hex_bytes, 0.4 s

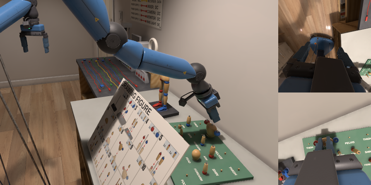R 319 440 755, 49 86 10, 20 0 -98, 15. L -505 264 1070, 0 100 0, 100 0 -1, 94. Base. Camera 1325, 1 41 91, 100 -3 0

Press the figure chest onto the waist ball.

78E7F58AA800800800D85800800800800800800000800800800
